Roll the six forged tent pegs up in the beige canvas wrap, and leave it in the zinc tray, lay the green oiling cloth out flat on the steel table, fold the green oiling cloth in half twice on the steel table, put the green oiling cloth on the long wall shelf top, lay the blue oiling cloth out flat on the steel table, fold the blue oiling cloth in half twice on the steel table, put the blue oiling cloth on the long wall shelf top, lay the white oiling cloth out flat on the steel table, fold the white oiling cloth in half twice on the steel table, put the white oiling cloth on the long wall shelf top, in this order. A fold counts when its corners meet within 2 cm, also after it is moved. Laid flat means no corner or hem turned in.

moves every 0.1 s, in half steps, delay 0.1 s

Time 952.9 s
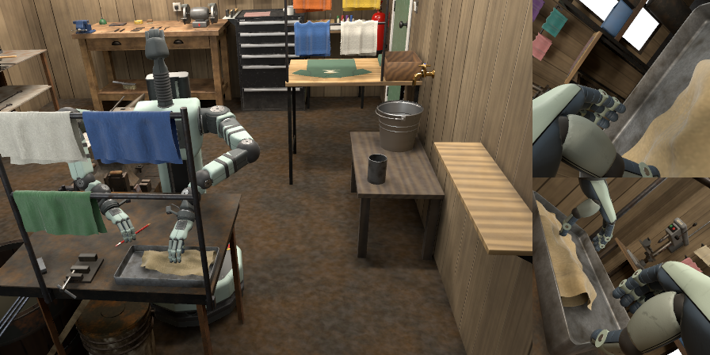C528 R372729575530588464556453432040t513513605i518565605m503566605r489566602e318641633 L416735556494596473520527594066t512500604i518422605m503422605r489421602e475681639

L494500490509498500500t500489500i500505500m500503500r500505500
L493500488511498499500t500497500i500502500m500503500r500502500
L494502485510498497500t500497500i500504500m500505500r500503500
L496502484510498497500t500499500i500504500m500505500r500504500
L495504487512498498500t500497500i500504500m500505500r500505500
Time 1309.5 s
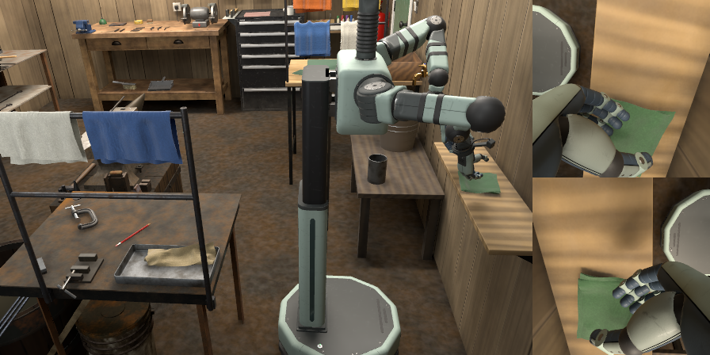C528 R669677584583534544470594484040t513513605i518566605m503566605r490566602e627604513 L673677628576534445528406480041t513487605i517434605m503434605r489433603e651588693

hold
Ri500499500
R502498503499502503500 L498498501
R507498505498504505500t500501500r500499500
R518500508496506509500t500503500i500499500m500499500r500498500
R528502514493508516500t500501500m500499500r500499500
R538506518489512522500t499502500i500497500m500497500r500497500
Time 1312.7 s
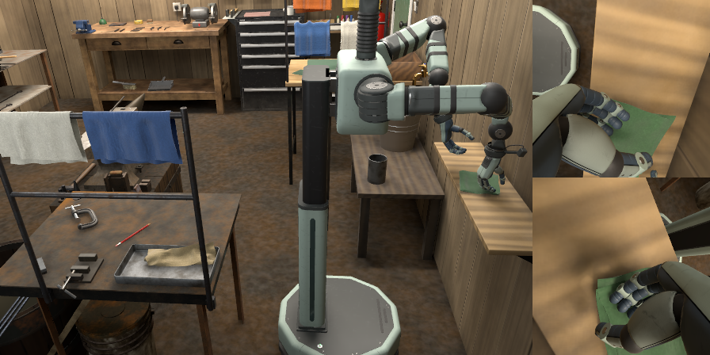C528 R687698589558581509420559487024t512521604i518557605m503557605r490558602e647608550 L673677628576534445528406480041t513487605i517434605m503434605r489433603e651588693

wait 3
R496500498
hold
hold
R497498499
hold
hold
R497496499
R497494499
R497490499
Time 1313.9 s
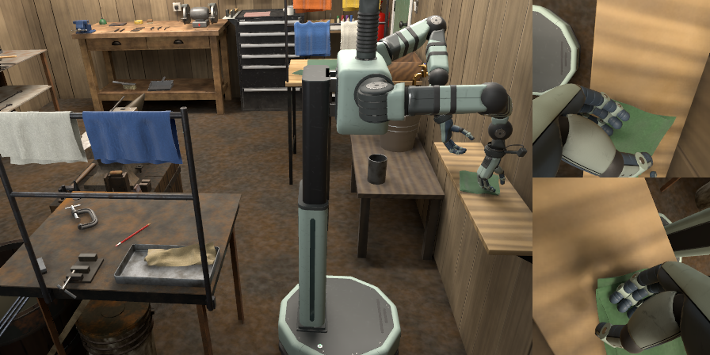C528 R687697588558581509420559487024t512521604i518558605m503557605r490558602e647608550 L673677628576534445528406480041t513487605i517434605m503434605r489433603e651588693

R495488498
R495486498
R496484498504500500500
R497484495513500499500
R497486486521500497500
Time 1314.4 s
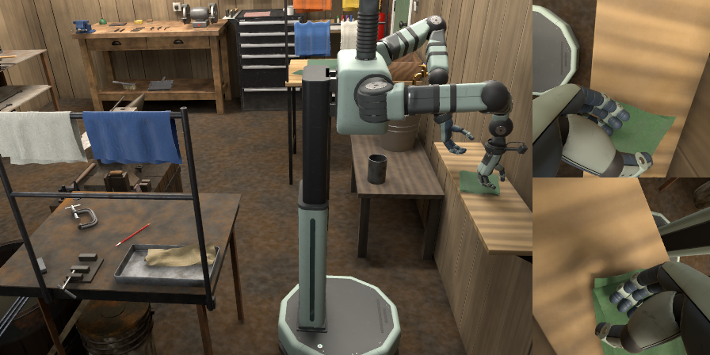C528 R687694588558581511420559488024t512521604i518558605m503557605r490558602e646606549 L673677628576534445528406480041t513487605i517434605m503434605r489433603e651588693

R495488475528500496500
R495488466530500497500
R495488459531500498500
R494490457533500497500
R494492457532500496500
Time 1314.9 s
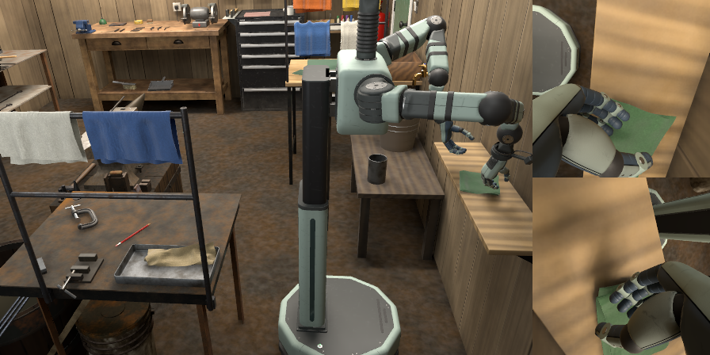C528 R686691580561572533422562506024t512521604i518558605m503557605r490558602e637607525 L673677628576534445528406480041t513487605i517434605m503434605r489433603e651588693

R495494459530498497500
R497496463531498498500
R498500464531500498500
R497502467533500497500
R499502470532500496500
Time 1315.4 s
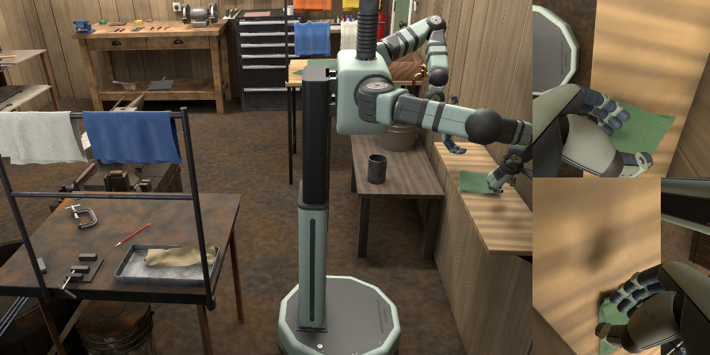C528 R686690570562558553423560524024t512521604i518558605m503557605r490558602e626613510 L673677628576534445528406480041t513487605i517434605m503434605r489433603e651588693

R499502470530500497500
R500504472530500497500
R503506473530500497500
R503508473530500497500
R503508473533500497500
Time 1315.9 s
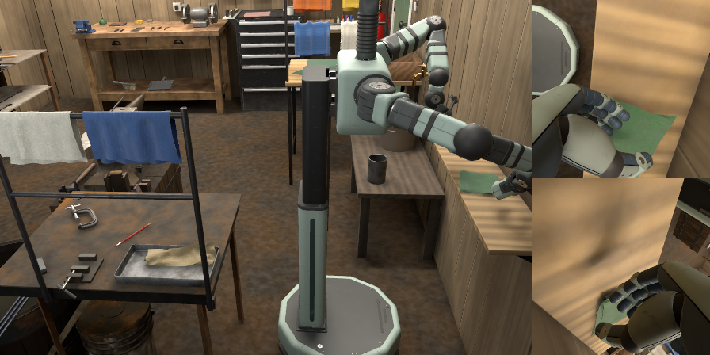C528 R687691564563541566425554538024t512521604i518558605m503557605r490558602e620618505 L673677628576534445528406480041t513487605i517434605m503434605r489433603e651588693

R504508475530500497500
R503508477526500497500
R503508485521500497500
R501506490515500498500
R500502496509500500500
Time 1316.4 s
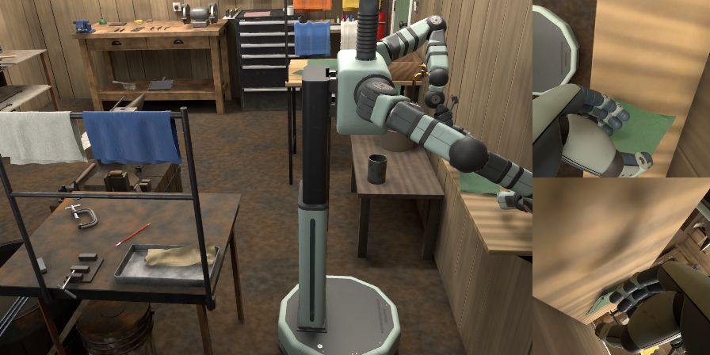C528 R688693558564522574426545550024t512521604i518558605m503557605r490558602e618626505 L673677628576534445528406480041t513487605i517434605m503434605r489433603e651588693

hold
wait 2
R498500501
R498498501
R497496502496500500500
R496492505491502500500i500499500r500499500
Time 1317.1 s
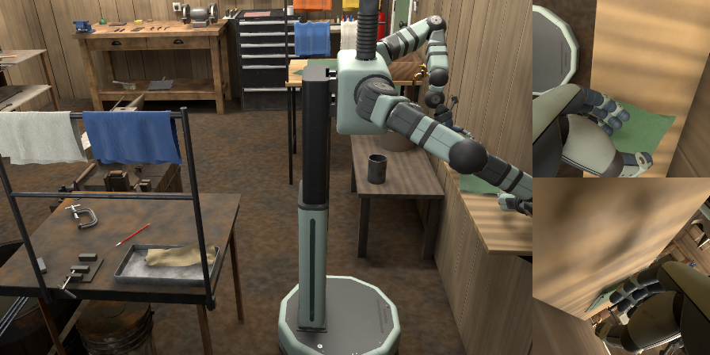C528 R688693557564520574426544551024t512521604i518558605m503557605r490558602e618628506 L673677628576534445528406480041t513487605i517434605m503434605r489433603e651588693

R494488506483502503500
R491486508477502504500r500498500
R492484509472502504500t501506499i500497500m500499500r500499500
R492484514469502506500t500502500i500498500m500498500r500499500
R492486514468502504500t500505499i500497499r500499500
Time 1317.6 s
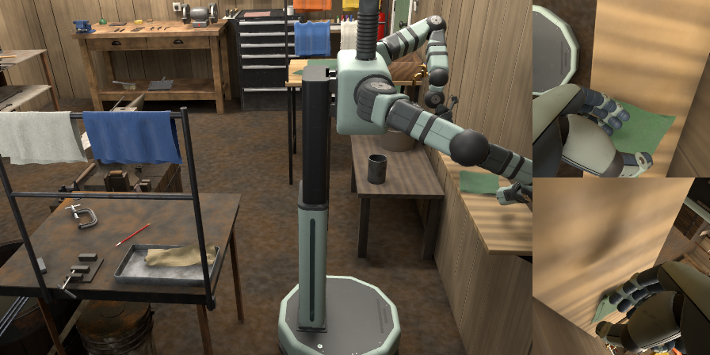C528 R687691559564536568426551544020t513524604i518555605m503557605r490557602e617621504 L673677628576534445528406480041t513487605i517434605m503434605r489433603e651588693

R493488516468502504500t500498500i500499500m500499500e516474507
R493490516467502507500t500501500i500499500r500499500e519478512 Le501508506
R493490516467502507500t501507498i500496499m500498499r500498500
R494492515468502504500t500500501i500499500m500498500
R495492516468502504500t500501500i500499500m500499500r500498500
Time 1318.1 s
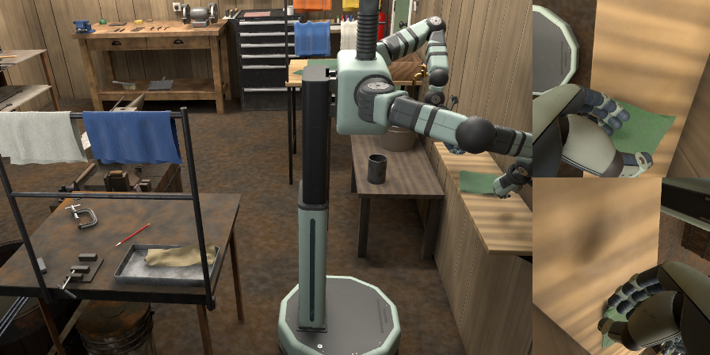C528 R685689562563559550424558527013t513528603i518552605m503554605r490554602e622612507 L673677628576534445528406480041t513487605i517434605m503434605r489433603e651589694

R496494518466502505500t499496501i500502501m500501501r500499500
R497496520466502505500t500499500r500499500
R498500522468504504500t500505499i500497500m500498500
R499504526468504504500t500501500i500498500r500499500
R500506528466502505500t500504499i500497499m500498499
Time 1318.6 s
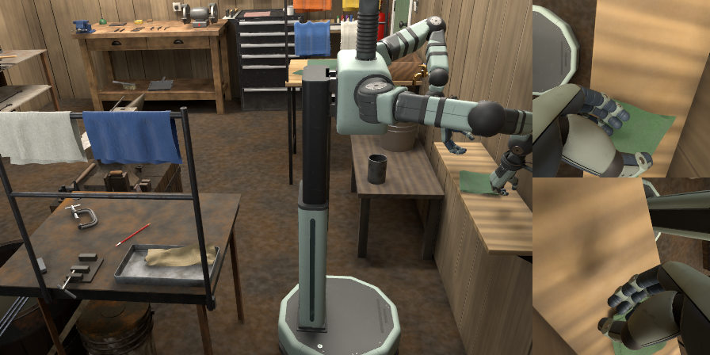C528 R685689566561573531422561513012t513528604i518552605m503554605r490553602e629607514 L673677628576534445528406480041t513487605i517434605m503434605r489433603e651589694

R498508529466502505500t500497501i500499500m500499500
R499510531469502506500t500499500r500499500
R501512530469504506500t500506499i500496499m500498500r500498500
R500514528468504504500t500500501i500501500
R498514524466502505500t500502500i500498500
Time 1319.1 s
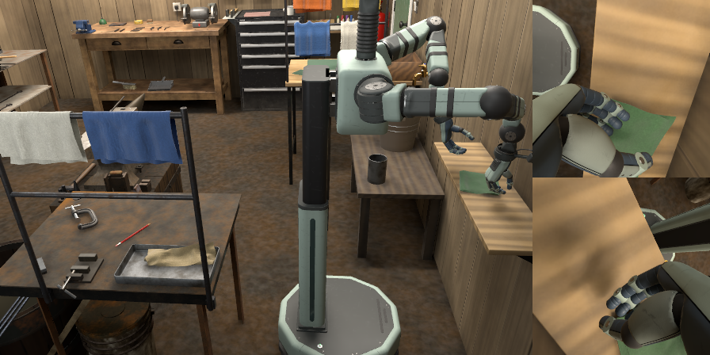C528 R686693573557582503418557496007t513530604i518548605m503551605r490551602e643604538 L673677628576534445528406480041t513487605i517434605m503434605r489433603e651588694

R498514522466502505500t500497501i500502501m500500501
R499512514471502505500t500503499i500499500m500499500
R498512508479502503500t500499500i500501500m500499500e510504563
R497512502488502500500e504500544
R496512498496500500500t500499501e502506520
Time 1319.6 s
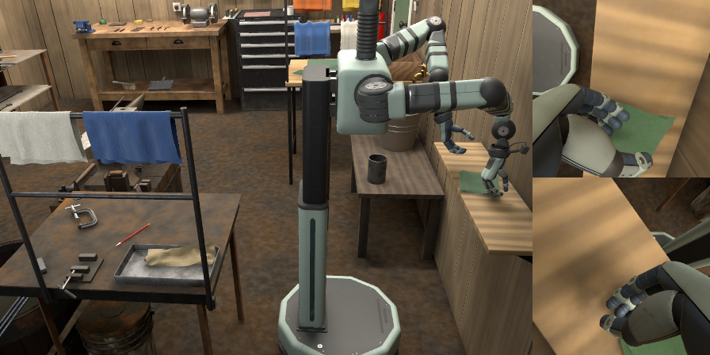C528 R686696576554583484416552485008t513530604i518549605m503550605r490551602e647606555 L673677628576534445528406480041t513487605i517434605m503434605r489433603e651588694

R497512495
R497512495500500500500
R495510496
R496506498
R497504499
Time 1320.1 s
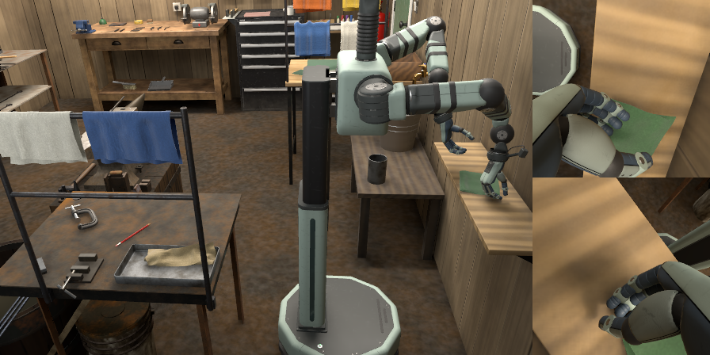C528 R686699575554582483416552485008t513529605i518550605m503550605r490550602e647607557 L673677628576534445528406480041t513487605i517434605m503434605r489433603e651589694

hold
hold
hold
R500498500
R502498503
R503498505r499501501
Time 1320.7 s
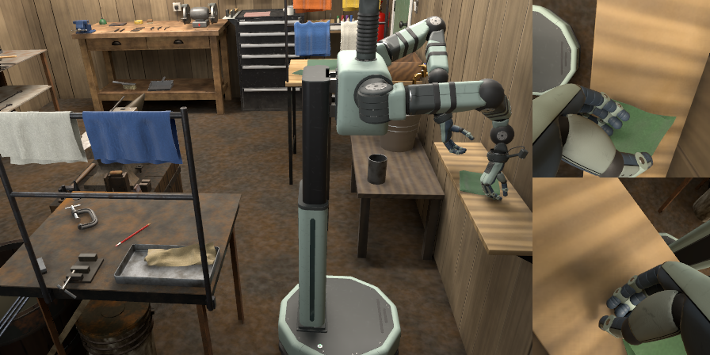C528 R686700576554583483416552485008t513529605i518550605m503550605r490550602e648608558 L673677628576534445528406480041t513487605i517434605m503434605r489433603e651589694

R502500508
R503500510
R507500512
R507498512r500501500
R507498512
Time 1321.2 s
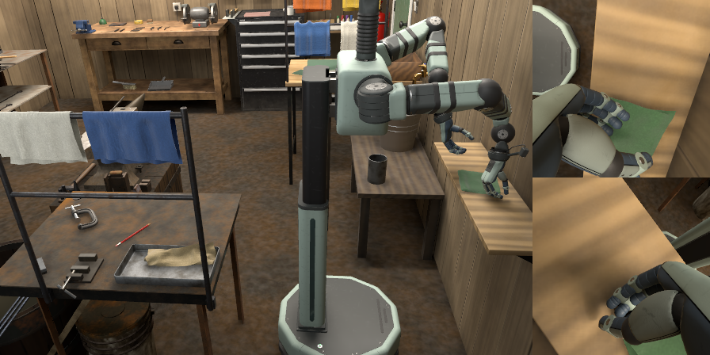C528 R688700579554583483416552485008t513529605i518550605m503550605r489550602e648609562 L673677628576534445528406480041t513487605i517434605m503434605r489433603e651589694

R505500509
R503500505
R502500503
hold
hold
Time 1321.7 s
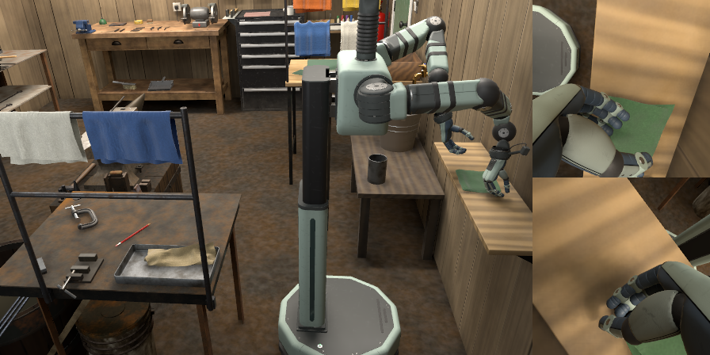C528 R690700581554583483416552485008t513529605i518550605m503550605r489550602e648609564 L673677628576534445528406480041t513487605i517434605m503434605r489433603e651589694

L501502497499498503500m500501500r500501500
R496498498 L505506497498496505500t500496500i500503500r500503500
Rr501501500 L513514495497492511500t501487498i500508499m500504499
R495500498 L520520495498488517500t500498500i500503500m500503500r500503500
L527524494497484523500t500498500i500502500r500503500
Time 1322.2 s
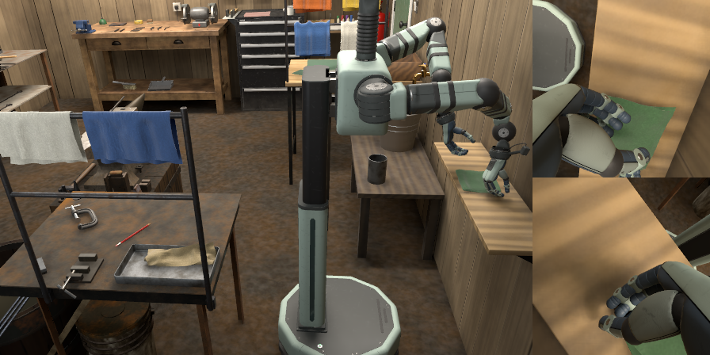C528 R689700581554582483416552485008t513529605i518550605m503550605r490550602e648609564 L675680628576538448534408483030t513480604i517439605m503436605r490436603e651589694

Rr499500500 L530526492495482524500t500494499i500504500m500503500r500504500
R495498498 L531526489496482525500t499499500i500502500
Rr499501501 L533526488496482525500t500499500i500501500m500501500r500504500
R495498498 L533524488494484526500t500491498i500506499m500503499
L531522489492486527500t500499500i501503500m500502500r500503500
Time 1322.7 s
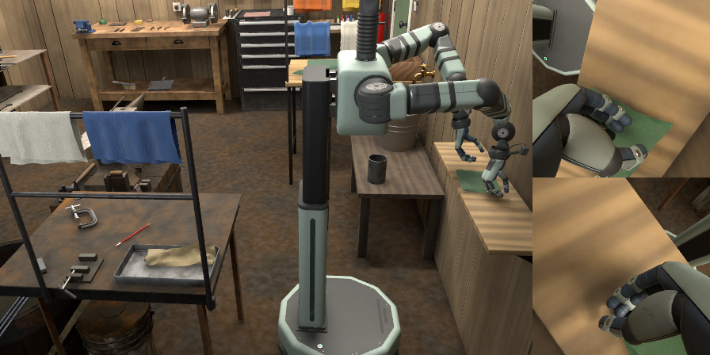C528 R689700581554583483416552485008t513529605i518550605m503550605r489550602e648609564 L684688626573554458556418493025t513478604i517442605m503439605r490441603e653593690

L532520491491486528500t500500501m500504501r500502500
R496500500 L530520492491488528500t500501502i500501501m500504501r500503500
L529518490490488527500i500502500m500505500
R495498498 L528516489490488527500t500494498i500504499m500502499r500503500
R495498498r500502500 L526514490490490524500t501485495i500510497m500505498
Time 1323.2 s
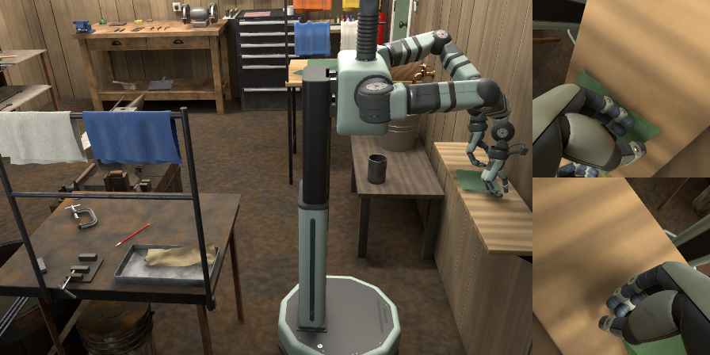C528 R688700581554582483416552485008t513529605i518550605m503550605r489550602e648609564 L693694624562568461576435508017t513475605i518446605m503445605r490445603e656600688

R495500498 L523510492493492520500t500499500i500501500m500503500r500502500
L515508494496494514500t500498500i499500500m500501500
L507504496498496508500t499507502i500497501m500499501
Rr500502501 L502500496498498504500m500500501
Lt500504501i500499501
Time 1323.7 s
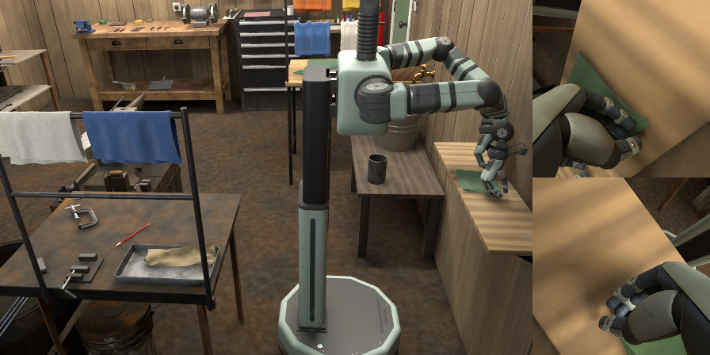C528 R688700581554583483416552485008t513529605i518550605m503550605r489550602e648609563 L697696622554575461584447515010t513471604i517449605m503448605r490448603e657605684

Lm500501500
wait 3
L500500500
L504502500
Rr500502501 L506504499
L508506498
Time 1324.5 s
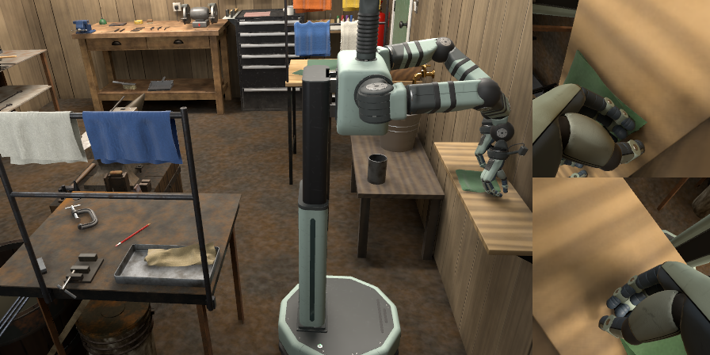C528 R688700581554583483416552485008t513529605i518550605m503550605r490550602e648609563 L698697622554575461584448515013t513473604i517449605m503448605r490448603e658606683

L506506499
L504506500
L502504499
L497506499
L497506499
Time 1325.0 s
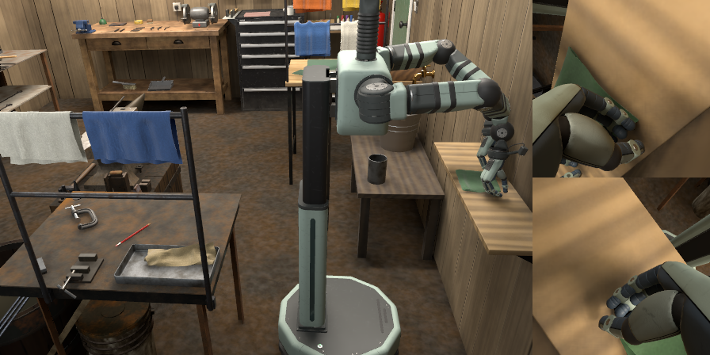C528 R688700581554583483416552485008t513529605i518550605m503550605r490550602e648609563 L700699621554575461584448515013t513473604i517449605m503448605r490448603e658607681

L497504499
L497502499
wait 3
Li501499500
Rr499503500
R498498501 L497500499i501498500
R499498503
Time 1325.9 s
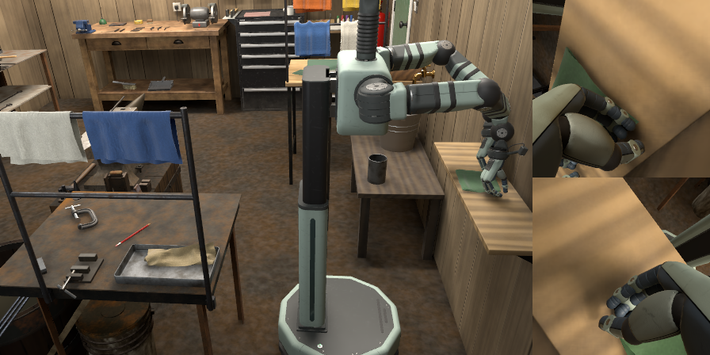C528 R688700581554583483416552485008t513529605i518550605m503550605r489551602e648609563 L700700621554575461584448515012t513473604i518449605m503448605r490448603e658608681

R499500503r500502501
R499500503 L498500501
R499500503r500501501 Li500497501
R499500503
R499500503r500501501
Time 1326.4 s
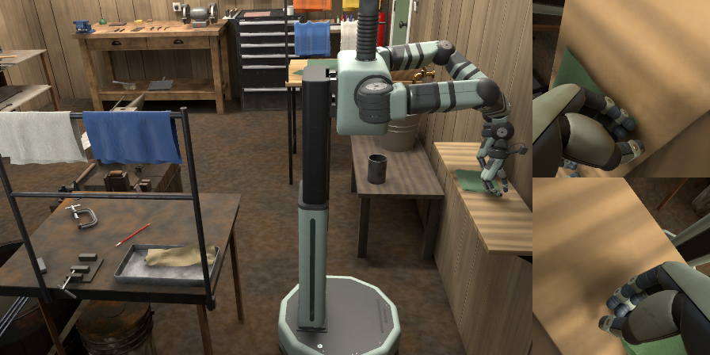C528 R689699582554583483416552485009t513529605i518550605m503550605r489551602e648609565 L700700622554575461584448515012t513473604i518449605m503448605r490448603e658608681

R499500503r500501501 Li500497501
hold
R498500501 Li500496501
Rr499501500
hold
hold
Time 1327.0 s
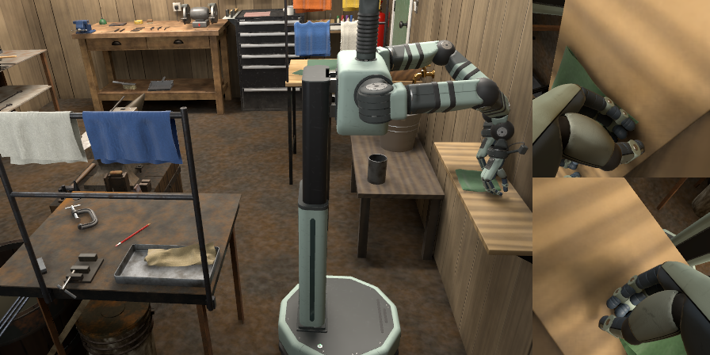C528 R689700582554583483416552485009t513529605i518550605m503550605r489550602e648609565 L700700622554575461584448515012t513473604i517449605m503448605r490448603e658608681

Rr500501500 Li500496502
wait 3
Li500495501
hold
L499498498i501495500
L496494498
Rr500501501 L496492498
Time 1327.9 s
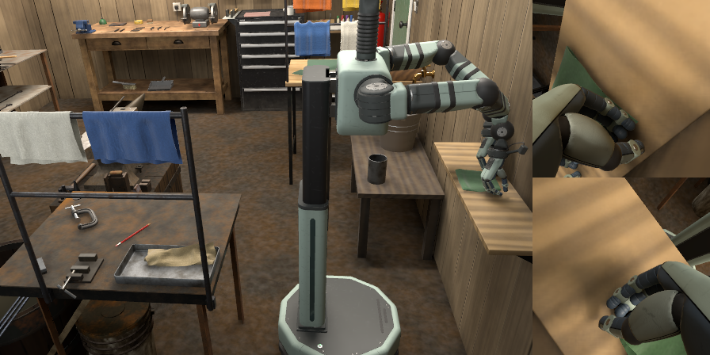C528 R689700583554583483416552485009t513529605i518550605m503550605r489550602e648609565 L700699622554575461584448515014t513473604i518447606m503448605r490448603e658608681

L497490499
L496488500i500501500
L491488500i500503500
L489488501
L488486502i500502500
